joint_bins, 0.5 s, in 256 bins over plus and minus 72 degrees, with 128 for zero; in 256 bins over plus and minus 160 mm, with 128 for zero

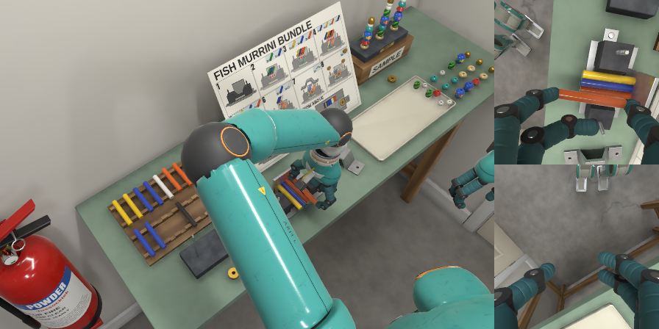R joints 87 64 -60 124 99 -95 -10, 361 -159 166, 0 0 -100, 0 100 0, 50, tips 0 -34 146, 12 33 147, -12 33 147. L joints 117 54 -115 104 -71 60 100, 453 153 90, 1 2 -100, 79 62 2, 54, tips 0 65 147, 12 -27 147, -12 15 123. Torso joints 479. Base. Camera -33 358 933, 57 -6 -82, -11 -99 0

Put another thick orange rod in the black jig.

128 128 128 128 128 128 128 101 128 128 128 128 128 128 128 128 128 123 125 126 127 123 123 132 79 128 128 128 128 128 128 128 128 128 128 128 128 128
